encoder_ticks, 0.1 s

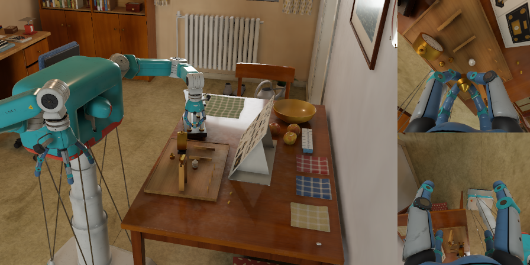R joints 87 101 -59 99 112 -111 -116, 360 -483 1209, -1 0 -100, -76 65 1, 126, tips 0 -73 123, 72 0 123, 0 72 123, -72 0 123. L joints 51 66 -43 114 -98 99 78, 413 313 973, 0 0 -100, 92 40 0, 19, tips 0 17 122, 16 0 122, 0 -16 122, -16 0 122. Torso joints 477. Base. Camera 1064 -1228 1847, -33 81 -48, 92 39 2
3034,3194,1374,3180,3323,791,734,126,0,-73,123,72,0,123,0,72,123,-72,0,123,2624,2795,1561,3348,934,3177,2934,19,0,17,122,16,0,122,0,-16,122,-16,0,122,477,0,0,2048

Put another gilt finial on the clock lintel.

3033,3194,1374,3181,3323,791,733,126,0,-73,123,72,0,123,0,72,123,-72,0,123,2540,2924,1633,3398,988,3144,3104,4,0,6,117,-1,0,113,0,1,113,1,0,113,477,0,0,2048
